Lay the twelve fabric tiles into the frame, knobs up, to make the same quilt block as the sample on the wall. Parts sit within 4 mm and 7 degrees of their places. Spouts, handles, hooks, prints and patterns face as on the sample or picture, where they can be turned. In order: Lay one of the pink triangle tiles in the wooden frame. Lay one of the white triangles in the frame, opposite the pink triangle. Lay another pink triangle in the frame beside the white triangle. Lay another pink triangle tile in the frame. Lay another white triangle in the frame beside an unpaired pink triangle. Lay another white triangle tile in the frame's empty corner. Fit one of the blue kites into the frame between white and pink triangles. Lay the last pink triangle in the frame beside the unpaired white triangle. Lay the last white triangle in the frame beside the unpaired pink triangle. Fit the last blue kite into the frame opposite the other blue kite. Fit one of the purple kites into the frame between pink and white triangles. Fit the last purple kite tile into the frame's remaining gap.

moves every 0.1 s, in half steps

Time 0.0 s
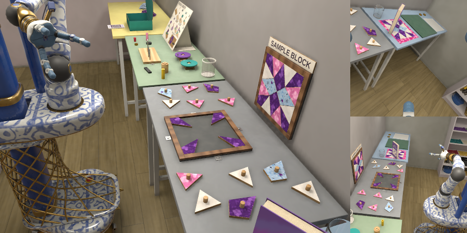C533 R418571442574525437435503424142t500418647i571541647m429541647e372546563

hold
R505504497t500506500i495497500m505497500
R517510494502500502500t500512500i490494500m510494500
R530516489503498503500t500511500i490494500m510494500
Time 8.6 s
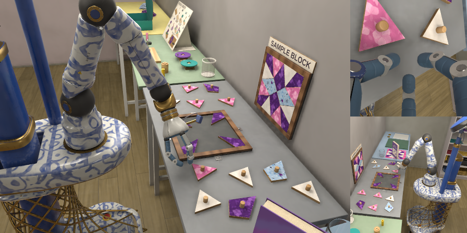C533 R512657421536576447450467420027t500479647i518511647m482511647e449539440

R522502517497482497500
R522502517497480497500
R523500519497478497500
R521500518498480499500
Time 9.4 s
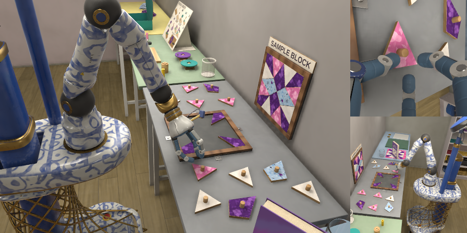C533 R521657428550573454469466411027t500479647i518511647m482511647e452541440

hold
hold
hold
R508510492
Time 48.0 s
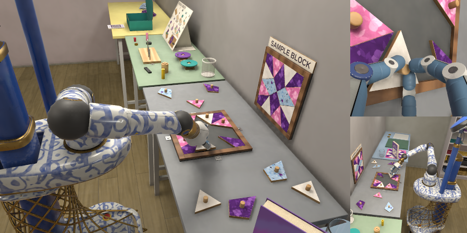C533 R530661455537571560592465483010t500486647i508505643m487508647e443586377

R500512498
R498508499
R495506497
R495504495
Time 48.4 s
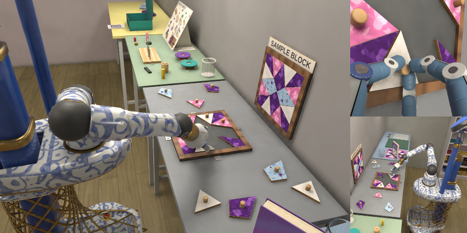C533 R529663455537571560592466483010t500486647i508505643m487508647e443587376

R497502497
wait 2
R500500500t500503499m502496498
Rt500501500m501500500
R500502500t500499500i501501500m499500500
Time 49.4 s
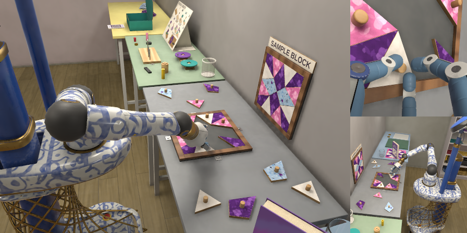C533 R529660454537571560592466483017t500482647i511506643m484510647e442587376

R497456478500504500500i506503503m497501500e468490495
R492462455500510500500i506503503
R489470433502520500500
R486482423502528500500
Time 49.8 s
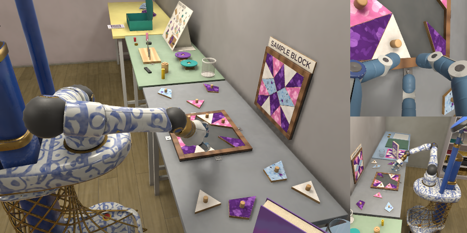C533 R527652442544571555590466472026t500479647i517510646m482511647e431583375

R486494421501532498500i502501500
R486500421500534498500
R484500422500534500500
R486500421500534500500
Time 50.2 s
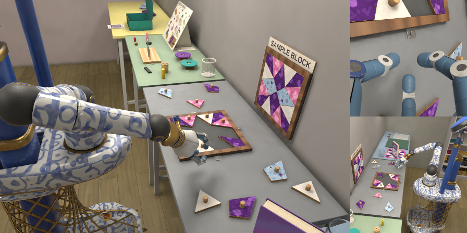C533 R524652424557570542579465450027t500479647i519510646m482511647e417577377

R486500421500536498500
R486500421500536498500
R486498423500534500500
R487500427500532500500
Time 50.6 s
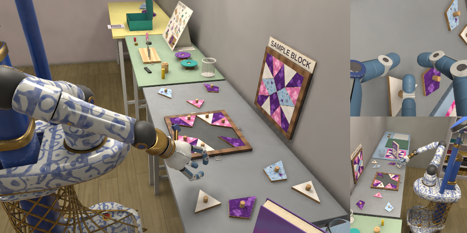C533 R521652407567570526563465431027t500479647i519511646m482511647e409570382

R489502433500530498500
R490504439500524498500
R491508443498516500500
R493516452498510500500
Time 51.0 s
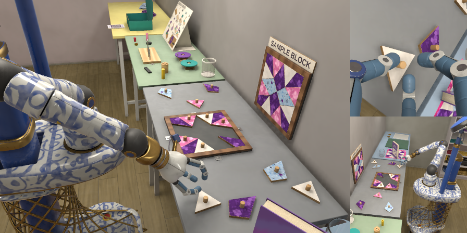C533 R519653393571569515551464422027t500479647i519511646m482511647e406567385

R495522468500506500500
R498522484
R501518494
R500510500
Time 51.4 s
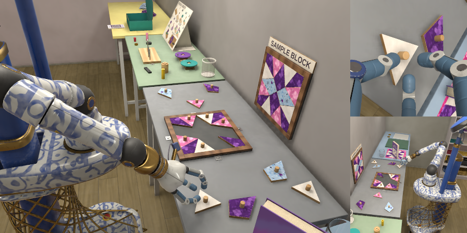C533 R519658390571569514550464421027t500479647i519511646m482511647e406569383

hold
hold
R500500500
R502502500
R513510501
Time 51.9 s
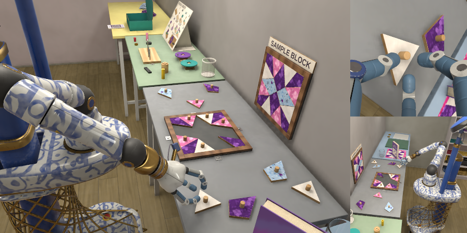C533 R519658390571569514550464421027t500479647i519511646m482511647e407569383

R523518503
R528524504
R525524502
R521518501
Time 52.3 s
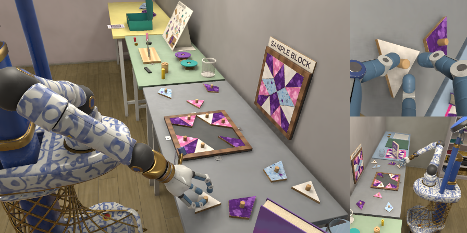C533 R524663390571569514550464421027t500479647i519511646m482511647e415571381

R515514503
hold
hold
R500498500
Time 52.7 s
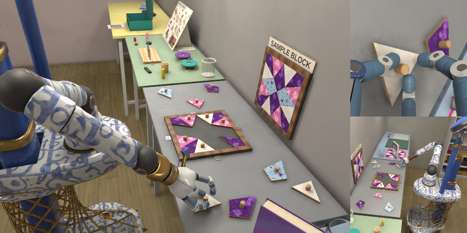C533 R526665391571569514550464421027t500479647i519511646m482511647e418571381

Rt500506500i496498500m504497500
hold
R500500500t500506500i496498500m505497500
Ri496498500m504498500
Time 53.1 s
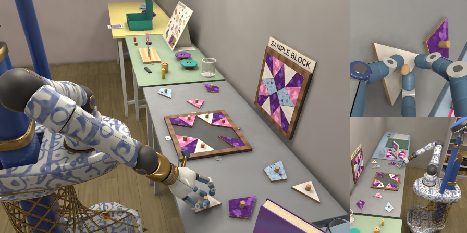C533 R526665391571569514550464421017t500485647i515509646m485509647e418571381

Rt500503499i497499499m504498498
Rt500506497i494497497m507495496
R500494500t500505497i496497497m506495496
R500482500t500506497i496497498m507494496
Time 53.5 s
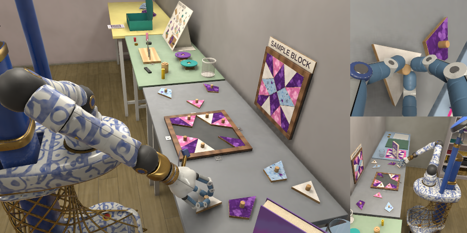C533 R526664391571569514550464421011t500486646i510506644m488509646e418571381

R501468506m506493497
R503456512
R510452526500504500500m505493497
R519452549500508500500
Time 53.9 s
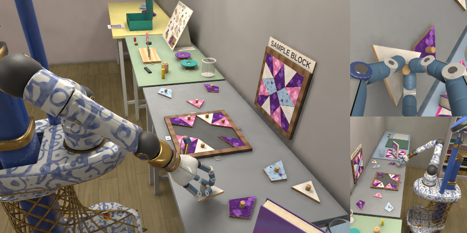C533 R528654395571569512548464420009t500486646i508504643m488509647e417564386

R529462571500512500500
R532480587500516500500
R536492594500520500500e603418636
R536494594500522498500
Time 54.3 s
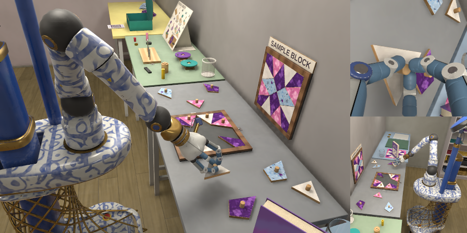C533 R535650413572570502537464414009t500486646i508504643m488509647e435546409

R536494592500524498500
R533496591500524500500m505492496
R536496594500522500500
R537498596500524500500
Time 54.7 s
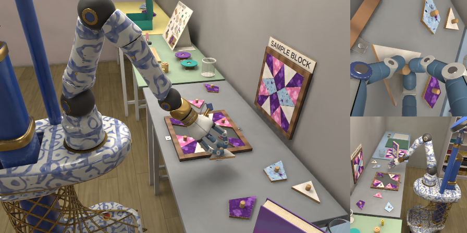C533 R543650432571569489521464409009t500486646i508504643m488509646e449540435

R535498597500524500500
R535500599500524500500e536510578
R535502599500524500500e538518567
R533504599500524502500e539522563
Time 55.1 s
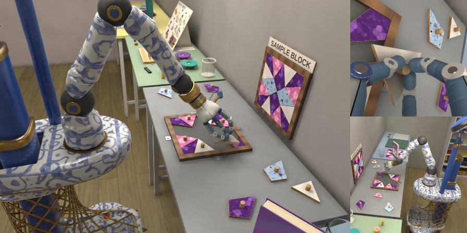C533 R551650453569569476504464407009t500486646i508504643m488509646e458542453

R532504595500522502500
R528508586500516500500
R525514572502512500500
R520520559m504492497
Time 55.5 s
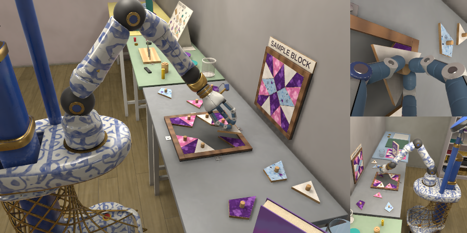C533 R558652470565569468493464407009t500486646i508504643m488509646e466548463

R516526543
R511530528500500500500
R506528515
R501522506
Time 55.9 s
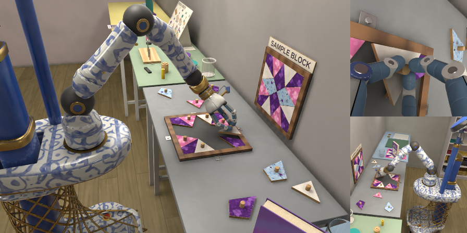C533 R560658476565569468493464407010t500486646i508504643m487508647e472553468

R500514502
hold
hold
R500500498
hold
